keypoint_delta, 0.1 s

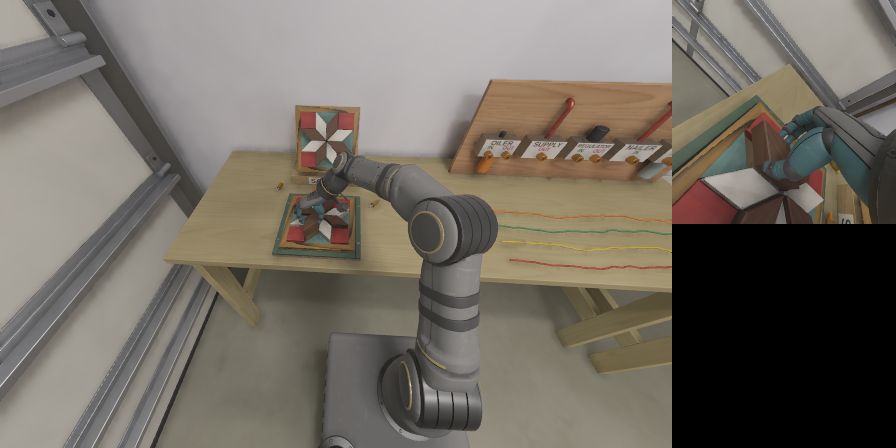R -76 521 457, 0 100 0, -100 0 5, 35, tips 13 16 104, 18 64 105, 4 64 105. Base. Camera 1459, 0 76 65, 100 0 0

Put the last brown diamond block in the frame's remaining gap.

R500514500486499501516499499t501514497i500491498m500494498
